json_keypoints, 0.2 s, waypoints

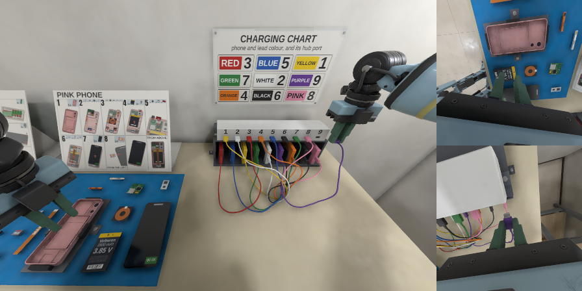R 610 -389 154, -1 0 -100, -1 -100 0, 16. L 364 320 127, 0 0 -100, 94 -34 0, 21. Base. Head 0 37. Camera 217 0 425, 80 0 -61, 0 -100 0
{"right": {"points": [612.0, -388.8, 273.5, 610.6, -371.0, 153.5, 610.3, -406.7, 153.5]}, "left": {"points": [364.3, 319.5, 246.9, 382.9, 312.7, 126.8, 344.6, 326.6, 127.0]}, "base": [0.0, 0.0, 0.000], "head": [0.000, 0.650]}

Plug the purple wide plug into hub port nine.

{"right": {"points": [619.0, -369.9, 262.5, 617.5, -359.8, 142.5, 617.3, -379.8, 142.5]}, "left": {"points": [364.3, 319.8, 246.5, 382.9, 312.9, 126.4, 344.6, 326.8, 126.6]}, "base": [0.1, 0.0, 0.000]}
